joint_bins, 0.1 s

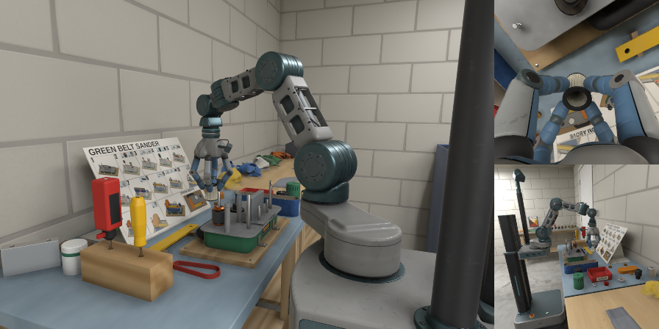R joints 56 -33 26 88 0 66 -39, 541 -310 123, 0 0 -100, 96 27 0, 37, tips 0 -27 156, 27 0 157, 0 29 157, -28 0 157. Torso joints 575. Base. Camera 61 627 370, 35 -92 -17, -94 -35 1

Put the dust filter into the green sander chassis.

133 122 111 147 127 127 130 35 128 128 128 128 128 128 128 128 128 128 128 128 128 128 128 128
